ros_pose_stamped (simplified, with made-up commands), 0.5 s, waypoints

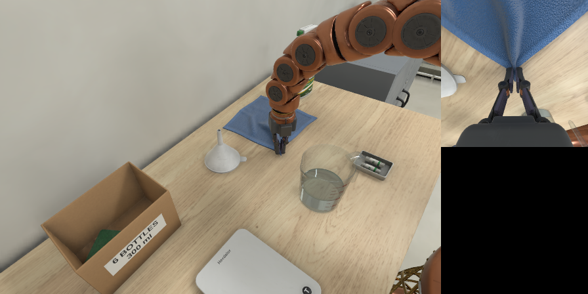R 634 -41 18, -1 0 -100, -70 -71 1, 4. Camera 335 492 611, 53 -49 -69, -74 -67 -9
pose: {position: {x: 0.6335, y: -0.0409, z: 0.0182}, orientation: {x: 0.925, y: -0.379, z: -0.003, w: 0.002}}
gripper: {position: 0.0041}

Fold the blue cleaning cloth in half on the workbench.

pose: {position: {x: 0.6683, y: -0.0458, z: 0.0690}, orientation: {x: 0.970, y: -0.242, z: 0.000, w: -0.002}}
gripper: {position: 0.0000}
